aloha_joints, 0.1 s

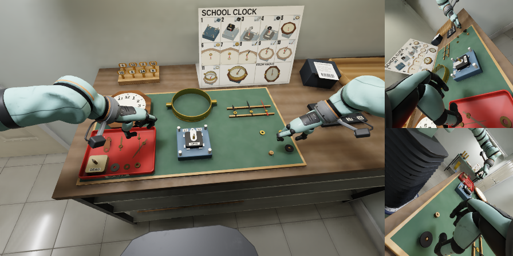R joints 49 93 -59 105 150 -68 -65, 401 -340 65, 0 1 -100, 0 100 1, 24, tips 14 14 91, 13 65 92, 5 37 63. L joints 77 70 -73 124 88 -52 31, 437 109 109, 1 -1 -100, -51 86 -1, 18, tips 14 -18 90, 14 -61 91, 5 -37 62. Torso joints 226. Base. Head -5 46. Camera 148 -8 520, 58 -6 -81, -8 -100 1
[1.345, 1.218, -1.266, 2.170, 1.544, -0.912, 0.537, 0.23, 0.014, -0.018, 0.090, 0.014, -0.061, 0.091, 0.005, -0.037, 0.062, 0.862, 1.622, -1.034, 1.830, 2.620, -1.185, -1.135, 0.30, 0.014, 0.014, 0.091, 0.013, 0.065, 0.092, 0.005, 0.037, 0.063, 0.226, 0.000, 0.000, 0.000, -0.086, 0.801]

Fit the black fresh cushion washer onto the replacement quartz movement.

[1.344, 1.218, -1.267, 2.169, 1.544, -0.912, 0.536, 0.23, 0.013, -0.018, 0.091, 0.013, -0.061, 0.092, 0.005, -0.037, 0.062, 0.814, 1.627, -1.033, 1.778, 2.647, -1.201, -1.214, 0.30, 0.013, 0.013, 0.091, 0.013, 0.065, 0.091, 0.005, 0.037, 0.062, 0.226, 0.000, 0.000, 0.000, -0.086, 0.801]
